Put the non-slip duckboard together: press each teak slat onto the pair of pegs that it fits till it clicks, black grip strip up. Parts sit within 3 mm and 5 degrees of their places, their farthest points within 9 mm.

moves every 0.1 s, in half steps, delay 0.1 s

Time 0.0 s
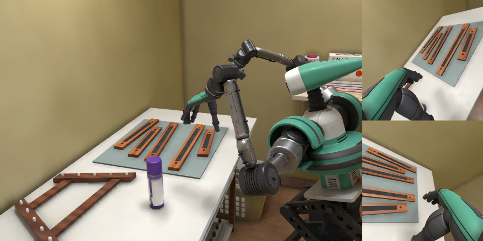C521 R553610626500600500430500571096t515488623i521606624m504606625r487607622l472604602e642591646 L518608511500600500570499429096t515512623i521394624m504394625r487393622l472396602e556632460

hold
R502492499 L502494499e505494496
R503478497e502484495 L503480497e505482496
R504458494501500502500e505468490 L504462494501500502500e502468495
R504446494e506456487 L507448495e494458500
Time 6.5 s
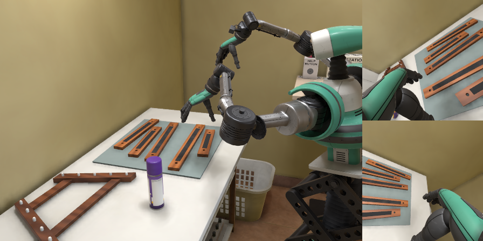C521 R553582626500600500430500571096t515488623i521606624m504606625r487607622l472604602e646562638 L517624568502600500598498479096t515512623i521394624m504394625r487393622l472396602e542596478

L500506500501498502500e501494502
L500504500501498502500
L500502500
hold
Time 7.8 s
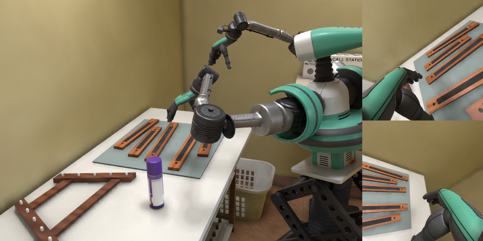C521 R542582627500600500437500578096t515488623i521606624m504606625r487607622l472604602e638562630 L500625573500600500596500470096t515512623i521394624m504394625r487393622l472396602e519594481

B522561457
B521556460
B518549465
B514539472
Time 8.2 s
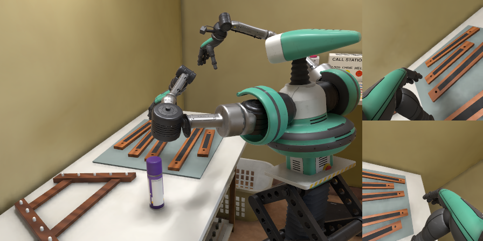C521 R529582629500600500447500585096t515488623i521606624m504606625r487607622l472604602e624562622 L481625581500600500591500460096t515512623i521394624m504394625r487393622l472396602e489594487

B509527481
B504514491
hold
hold
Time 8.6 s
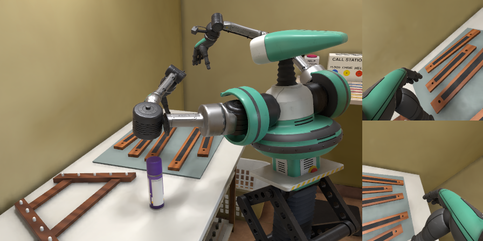C521 R523582631500600500451500587096t515488623i521606624m504606625r487607622l472604602e617562618 L473626585501600500589500455096t515512623i521394624m504394625r487393622l472396602e475594492

hold
hold
hold
hold
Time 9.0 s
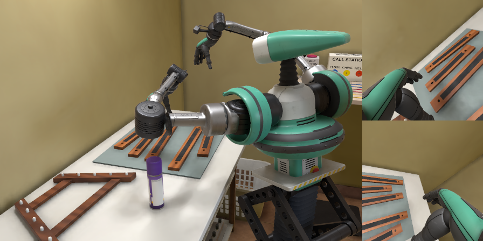C521 R525582631500600500451500587096t515488623i521606624m504606625r487607622l472604602e618562618 L474625585500600500589500455096t515512623i521394624m504394625r487393622l472396602e475594492

hold
hold
hold
hold
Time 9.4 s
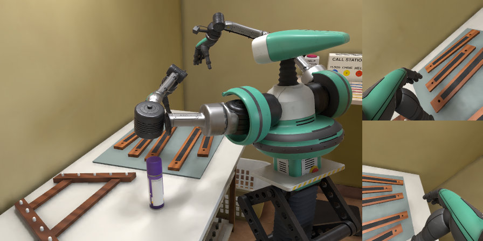C521 R525582631500600500451500587096t515488623i521606624m504606625r487607622l472604602e618562618 L474625584500600500589500455096t515512623i521394624m504394625r487393622l472396602e475594492

R515500501 L511506507500498500500t500496501i500504501m500504500r500505500l500503502
R536500504 L526512514502496499500t500490501i500510501m500510500r500510500l500507504
R569498509 L554522527502494499500t500489501i500512501m500512500r500512500l500509505
R596498515 L575532537504490499500t500487500i500512500m500512500r500512500l501509504
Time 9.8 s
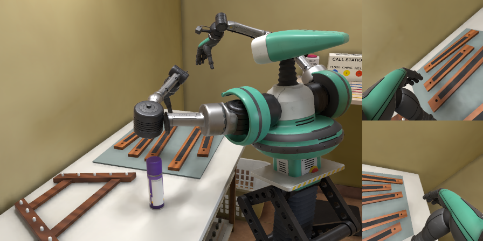C521 R529582631500600500451500587096t515488623i521606624m504606625r487607622l472604602e621562619 L477627586500600501590500457089t515505624i521402626m504400625r488400622l472400605e474594494

R614498517 L591540546504488501500t500488500i500511500m500512500r500512500l501510504
R621500517 L596544549504488501500t500496500i500502500m500501500r500506500l501505502e498500596
R622500516 L597544551504488499500t500484500i500508500m500505500r500505500l500506501e505500604
R622500516 L594546549504486499500t500497500i500503500m500504500e513504608
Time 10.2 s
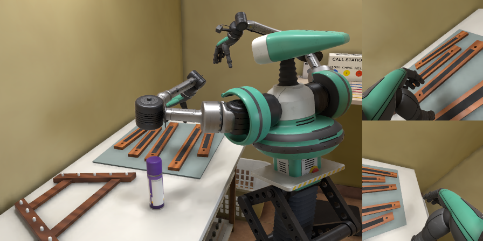C521 R548582634499600500451499587096t515488623i521606624m504606625r487607622l472604602e640565625 L493634594500600504593501463067t515494624i521413626m504412625r488412622l473410609e473594509

R622498516 L594546549506486498500t500491500i500504500m500504500e525510612
R622500516 L596550549506488498500t500504500m500503500r500501500e533504609
R623498518 L593550547506488498500m500501500e545484607
R623498518 L589552547504488499500e554470604
